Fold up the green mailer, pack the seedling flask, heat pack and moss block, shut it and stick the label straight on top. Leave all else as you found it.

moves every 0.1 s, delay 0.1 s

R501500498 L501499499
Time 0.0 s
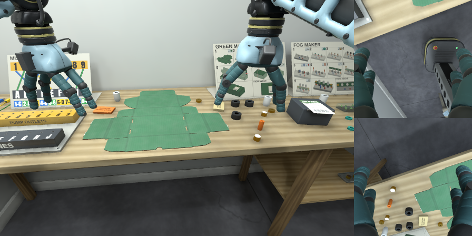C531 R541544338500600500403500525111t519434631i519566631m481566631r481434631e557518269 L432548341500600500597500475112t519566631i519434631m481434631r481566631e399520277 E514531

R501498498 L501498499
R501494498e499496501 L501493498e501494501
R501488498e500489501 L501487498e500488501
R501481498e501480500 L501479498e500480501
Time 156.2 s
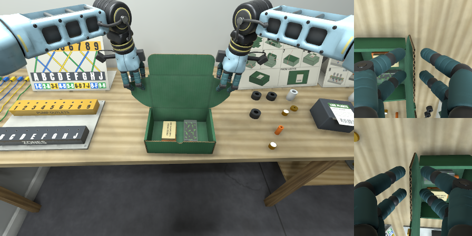C548 R540593366492599512493511401017t519484631i519517631m481516631r481484631e583534293 L466593368508599512498488599017t519516631i519483631m481484631r481516631e422534295 E500548

Rt500505500i500496500m500495500r500505500 Lt500495500i500504500m500505500r500495500
Rt500505500i500496500m500495500r500505500 Lt500495500i500504500m500505500r500495500
Rt500505500i500496500m500495500r500505500 Lt500495500i500504500m500505500r500495500
Rt500505500i500496500m500495500r500505500 Lt500495500i500504500m500505500r500495500
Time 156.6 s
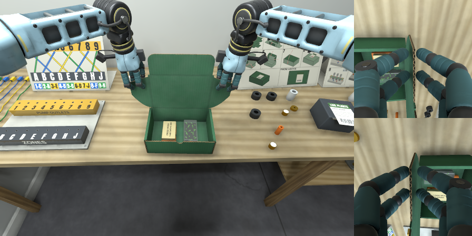C548 R540593366492599512493511401006t519490631i519513631m481511631r481489631e583534293 L466593368508599512498488599006t519510631i519488631m481489631r481511631e422534295 E500548

Rt500505500i500496500m500495500r500505500 Lt500495500i500504500m500501500r500495500
Rt500499500i500496500m500500499r500505500 Lt500500499i500504500r500495500
Ri500495500m500500499r500501499 Lt500499500i500501500m500502499r500499500
Rt500505498i500494498m500492497r500507497 Lt500495498i500507497m500510496r500493497
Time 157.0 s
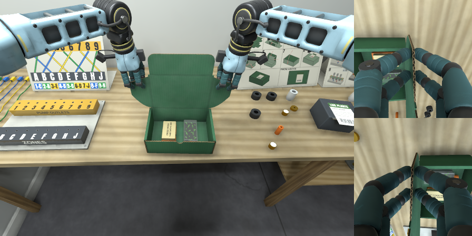C548 R540592366492599512493511401001t519492632i519509631m481509632r481493632e583534293 L466593368508599512498488599001t519508631i519490631m481490632r481507632e422534295 E500548

Rt500511495i500489494m500484493r500513493 Lt500489495i500513493m500517492r500487493
Rt500516493i500484491m500478490r500520490 Lt500486493i500519490m500522489r500482489
Rr500519490
R500499497500504500500t500513494i500483491m500480490 L500499497500496500500t500488494i500517491m500520490
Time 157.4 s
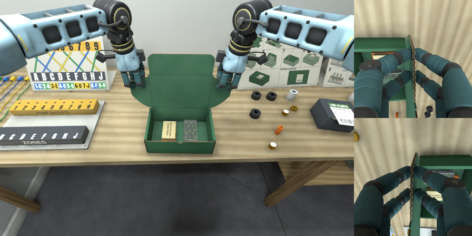C548 R540593366492599512493511401000t519494631i519508631m481507631r481494631e583534293 L466593368508599512498488599000t519506631i519492630m481492631r481506631e422534295 E500548

R500499494499509500500e497495499 L500499495499492500500m500519490
R499499492498516500500 L501499492498486500500
R498499490498520500500 L501499490498482500500
R498499489497523501500 L502499489498479499500
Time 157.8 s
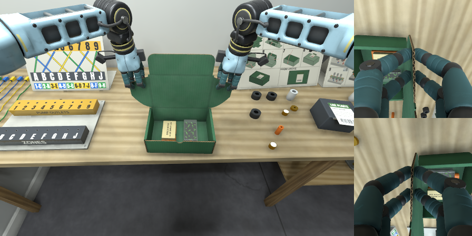C548 R540592365493599511482510402000t519494631i519508630m481507631r481494631e583532292 L466592366507599512488489599000t519506631i519492630m481492631r481506630e421533295 E500548

R497499489497524501500 L502499490498478499500
R497500489498525502500 L503499490497477498500
R496500489498525502500 L503499490497477498500
R495500489499524503500 L504499489498477498500
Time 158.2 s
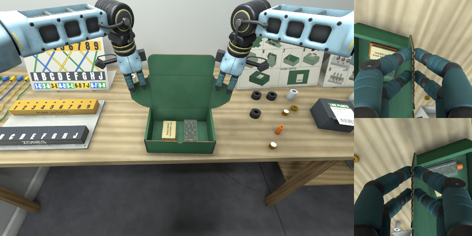C548 R539592362495599511456507411000t519494631i519507630m481507631r481494631e584530291 L467592364505599511463492593000t519506631i519492630m481492631r481506630e421532294 E500548

R495500489499524503500 L504500489499477498500
R494500489500524503500 L504500489499477497500
R494501489500524503500 L505500490500477496500
R493501489502524503500 L505500490501477496500
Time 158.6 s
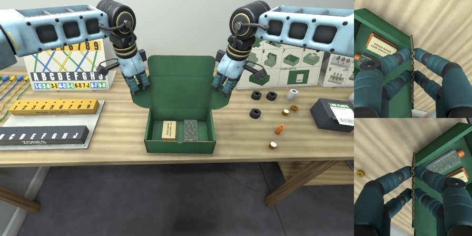C548 R537593358495599512430505429000t519494631i519508630m481507631r481494631e585528290 L468593360505599511437495578000t519506631i519492630m481492631r481506630e419530293 E500548

R493501489503524503500 L506500490502478497500e499491496
R492502489504524502500 L506500490503478498500
R492502490504524502500 L507501490503478498500
R492502490505524503500 L507501490504478497500
